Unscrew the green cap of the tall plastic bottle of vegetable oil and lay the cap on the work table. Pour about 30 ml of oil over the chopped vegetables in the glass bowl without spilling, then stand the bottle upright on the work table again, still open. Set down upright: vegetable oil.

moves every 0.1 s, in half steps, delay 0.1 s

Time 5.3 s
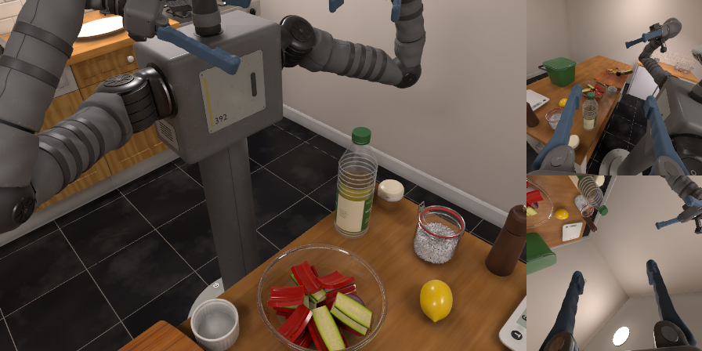C539 R488551407593536502515458590124e397587356 L546566472449524417414497551124e596632534

hold
R504504501500500503500 L503504495500502500500
R510510503500500507493 L509510487501504498500
R523522506500502514500 L521520471502510497500
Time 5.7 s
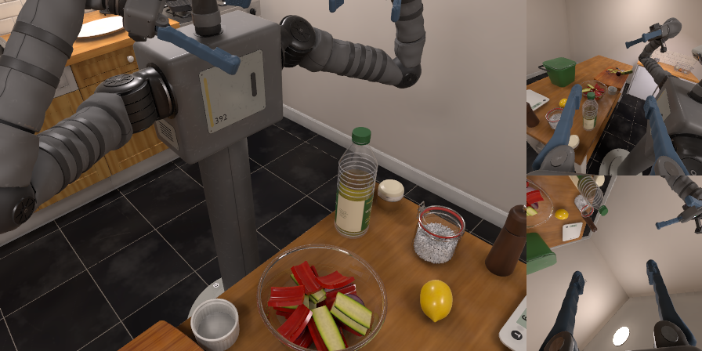C539 R488551407593537502515458590124e398586356 L546566471449524417415497552124e595632534

R536536508501502523487 L531534453503516495497
R550552513501502533500 L541548436505522493500
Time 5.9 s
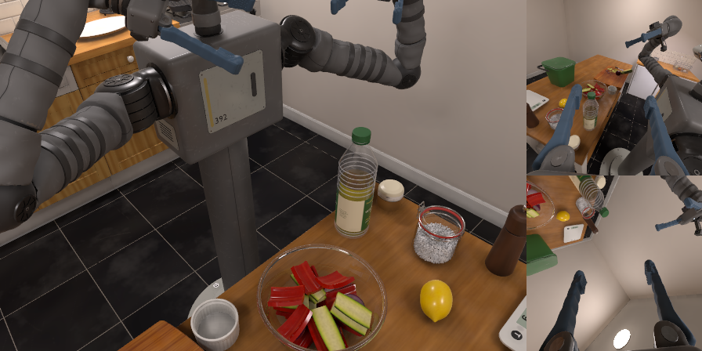C539 R490553408591540501517459590112e400584355 L548568469447525419416497554121e595634534

R560564516501502540493 L547564423505526493500
R566572517500502544500 L547578416506530492500e490528483
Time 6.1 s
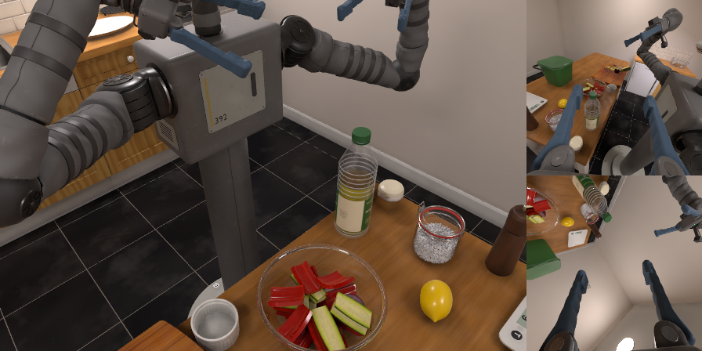C539 R494557409587549501521460589104e405580355 L551571464442527423420498559121e594636533

R571574518501504547493 L546588415505530493500e491528479
R571576518501504547500 L537598416503528492500e489528477
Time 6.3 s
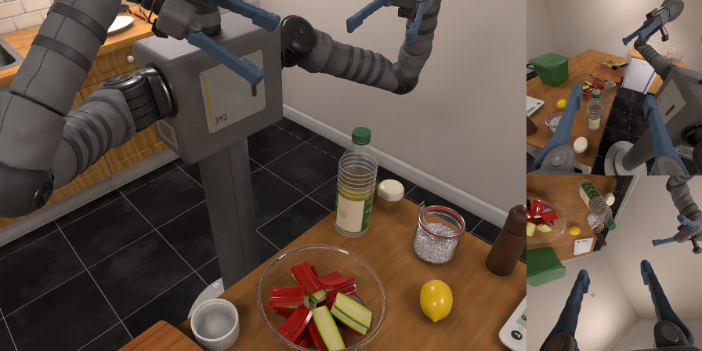C539 R499563410581559501526463589097e412576356 L555578457436529429425499566121e594638531

R571576518501504547494 L531604419502528494497
R571576518501504547500 L523610426502526494500
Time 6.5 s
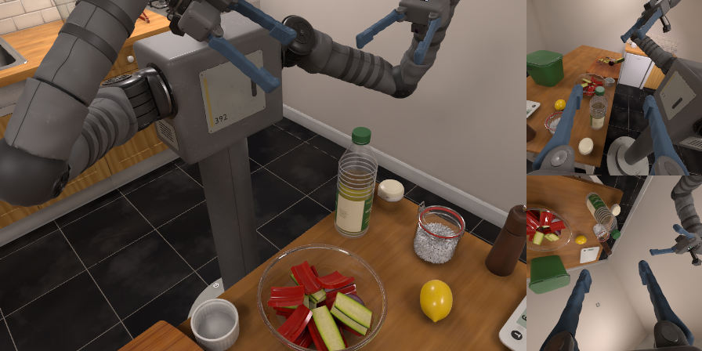C539 R505569412572569501532466589091e420571357 L558585450431531434431499572121e593640529

R571576518501504547493 L518614429503526495500
R571576521501504547500 L511620436502524497500
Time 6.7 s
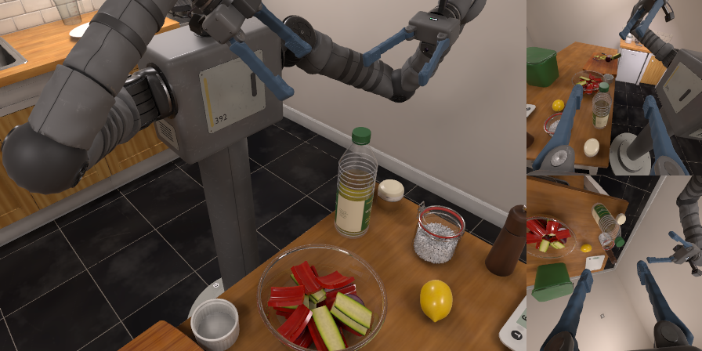C539 R511575413562578500537470588084e428568359 L560594444427532440437500577120e592642528

R569574520501502547493 L504622442502524497500e487528481
R569574520501502547500 L498626447502524497500e485530480
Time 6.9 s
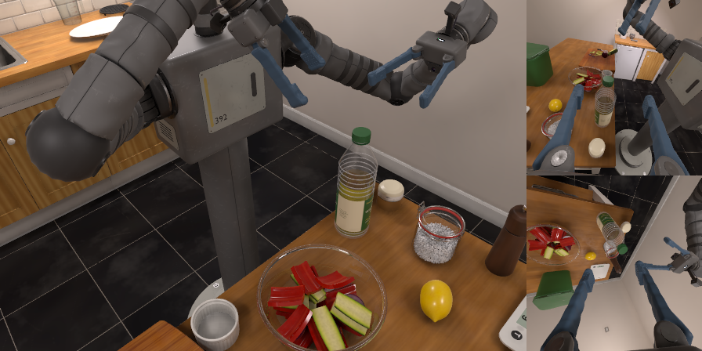C539 R516581415551586500541475588077e437565361 L561603439423533446443500582118e591644527

R571572518501502547493 L494628454501524498500
R572570519499504546500 L491630461501522498500
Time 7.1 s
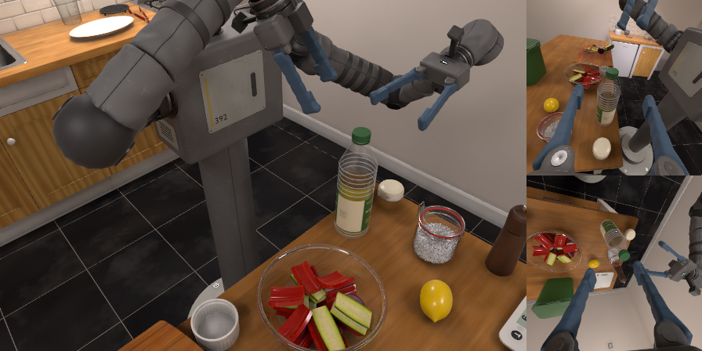C539 R522587416539592500545481587070e445563364 L561613435419533452448500586118e589646525

R574568520499504546495 L490632469501518498500
R571560521499504543500 L492626477500512497500
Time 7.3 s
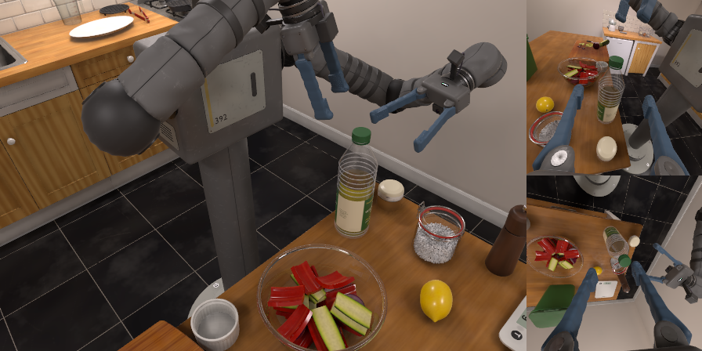C539 R528592418526596500548487587064e454561369 L560624432416533457454500589118e588649524

R568550519499502539500 L493616485500508497500e479530509
R556538515500502532500 L496596492
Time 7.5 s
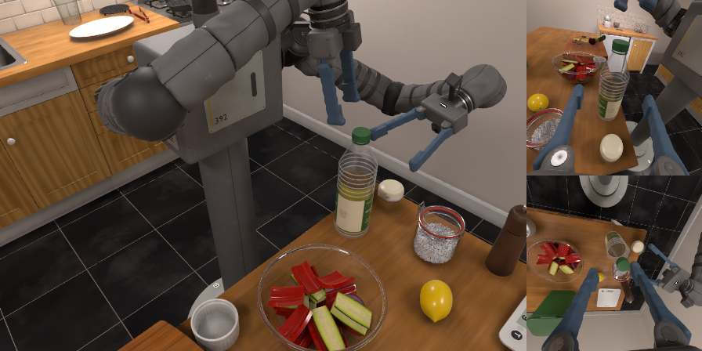C539 R533597419514599500550493587064e462559375 L559634430415534460458500591118e587651525

R542526510501502523500 L497572498501502498500
R527516507500502514500 L500546500
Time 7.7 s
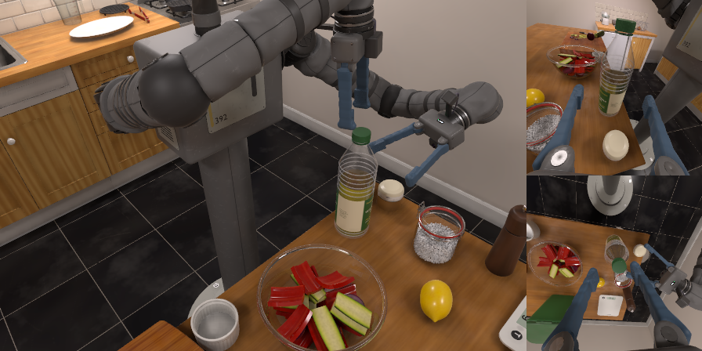C539 R538600420505600500550498586064e468558379 L559641429414534461459500591118e585653526

R514508505500502507497
R506504502
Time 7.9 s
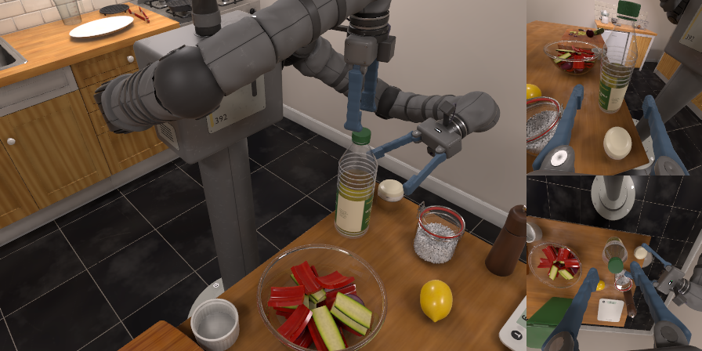C539 R540601421500600500551500586064e470558381 L559645429414534461459500591118e585653527

L500502500
hold
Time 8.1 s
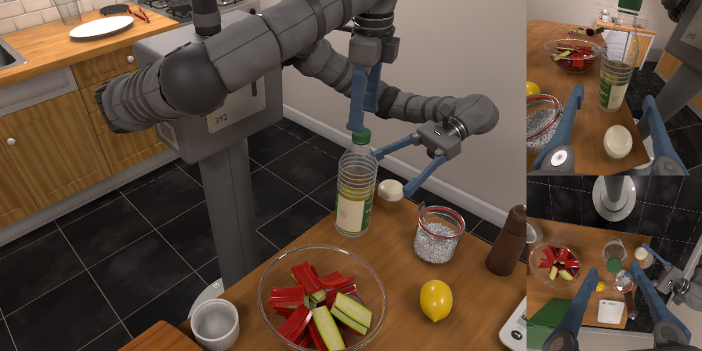C539 R540602421500600500551500586064e470558381 L559646429414534461459500591118e585653527

hold
hold
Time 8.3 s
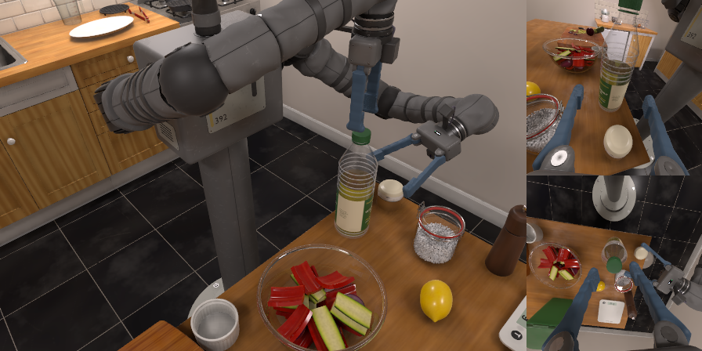C539 R541602421500600500551500586061e470558381 L559646429415535461459500591118e585653527

hold
R500500500500546500500 L491498496
R500500500500592500500e508518496 L478496489500500500497
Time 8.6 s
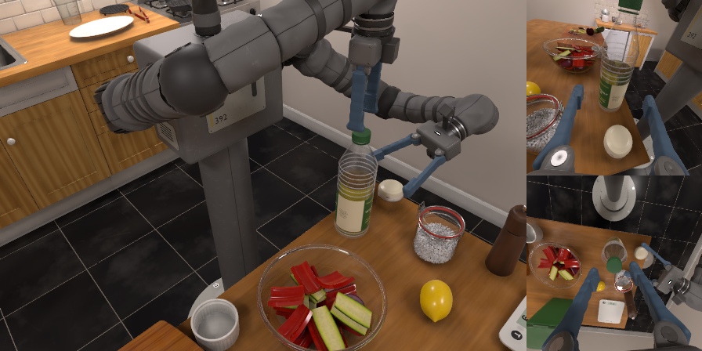C539 R541602421500600500552500586061e470558381 L559646429415535461459500591118e585653527

R500500500500630500500e512526494 L457494482
R500500500500644500500e513530495 L438492473500500500493
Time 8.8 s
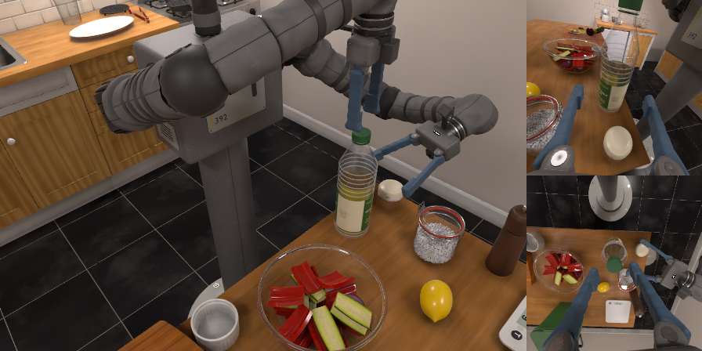C539 R540602421500600500573500568061e471560381 L557645429415535461459500591118e584654525

R500500500500648500500 L424490466
R500500500500650500500 L416490463499500502494
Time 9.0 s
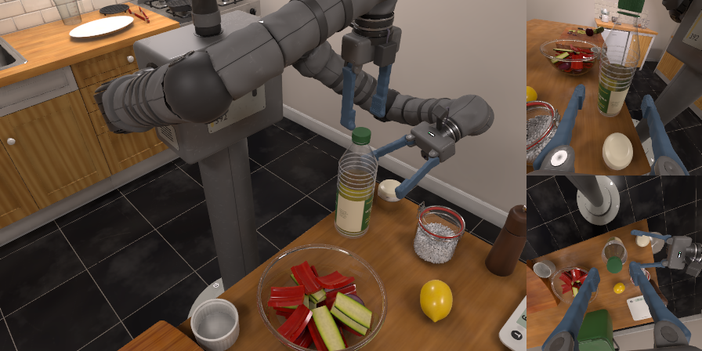C539 R541602421500600500594500535061e472562380 L552645426415535461459500591111e583657523

R500500500500650500500 L424492466
R500500500500650500500 L435494471499500502497e477526467
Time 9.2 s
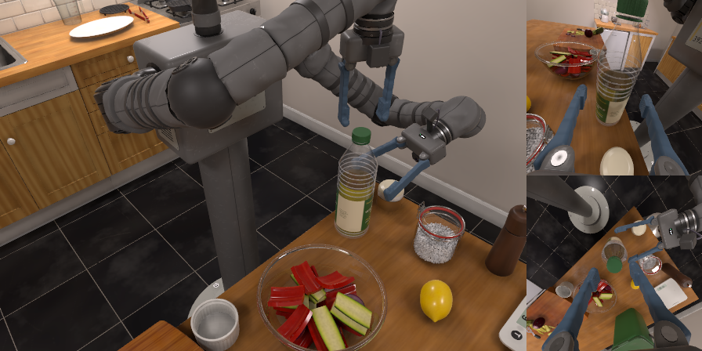C539 R541602421500600500600500494061e473564380 L545644423414535461459500591105e581659520

R500500503500650500500 L453496479e481520474
R499500502500644500500e510518500 L469498485e486514482
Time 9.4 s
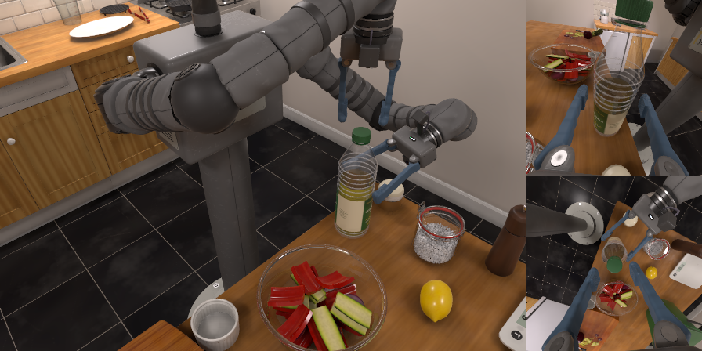C539 R541602421500600500589500455061e474566380 L540644421414534461459500591102e579661518

R500502500500606500500 L483500493e491508491
R500500500
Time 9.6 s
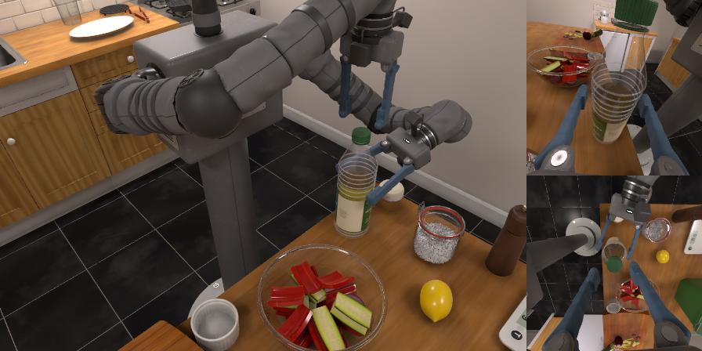C539 R541602421501600500565500424061e475567380 L538643420414534461459500591102e578661517

hold
L498500499500500500471
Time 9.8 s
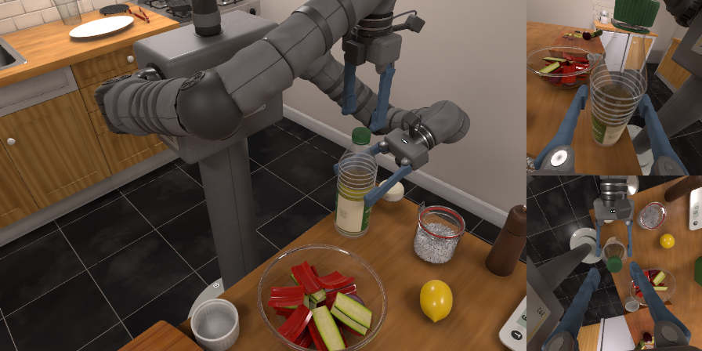C539 R540602421500600500552500415061e475568380 L537643420414534461459500591102e578662517

L500500500
hold
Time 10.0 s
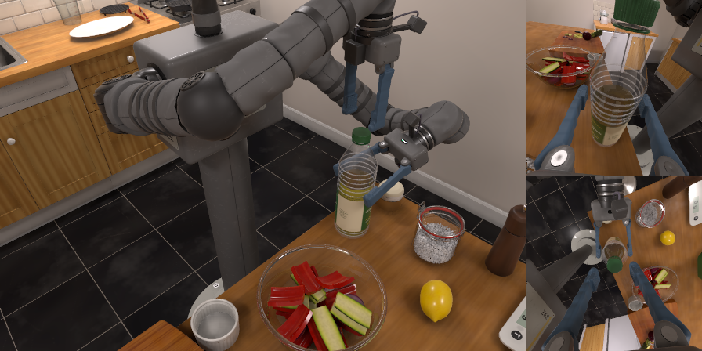C539 R541602421500600500551500414061e475568380 L537643420414534461459500591102e578662516

hold
hold
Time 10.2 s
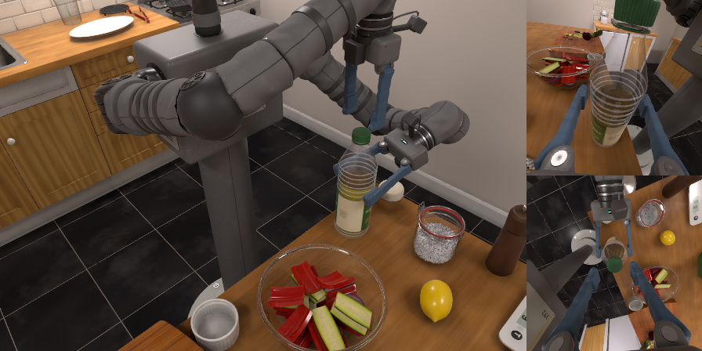C539 R541602421500600500551500414061e475568380 L537643420414534461459500591098e578662516

hold
hold
